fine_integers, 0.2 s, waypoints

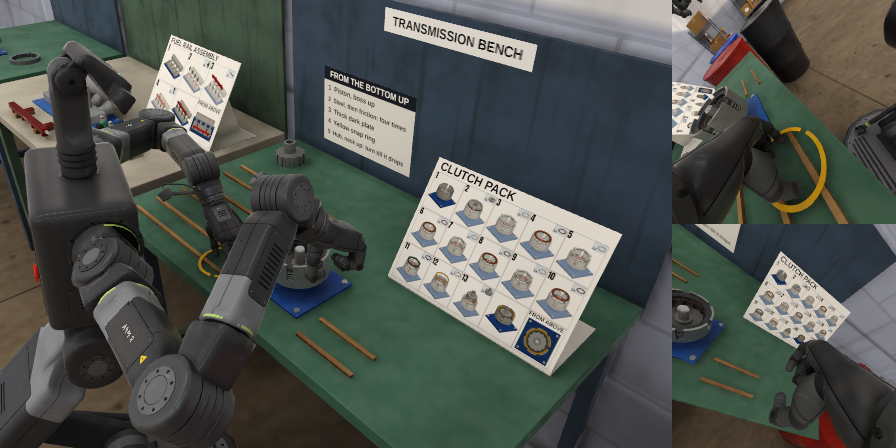R 377 -343 1090, 0 1 -100, 99 17 1, 20, tips 17 22 107, 17 71 108, 6 44 74, -10 41 66, -21 39 60. L 287 70 868, 0 0 -100, -19 98 0, 41, tips 15 -8 124, 15 -85 125, 7 -43 74, -10 -40 66, -21 -39 60. Base. Camera 25 -1057 1713, 37 75 -55, 90 -43 2
37730,-34344,108956,-20250,-23977,-144,2045,1662,2204,10677,1672,7141,10770,606,4357,7397,-979,4073,6622,-2142,3872,5974,28736,6989,86797,3069,-31254,-53,4076,1508,-840,12432,1522,-8523,12513,667,-4309,7385,-951,-4027,6641,-2141,-3890,6005,0,0,0

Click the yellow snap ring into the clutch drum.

37735,-34331,108958,-20247,-23975,-148,2051,1658,2207,10678,1691,7164,10758,608,4357,7407,-983,4076,6576,-2101,3921,5936,28810,7017,86520,3066,-31281,-52,4072,1504,-852,12434,1526,-8569,12509,667,-4310,7345,-955,-4035,6569,-2110,-3893,5950,-2,-27,0
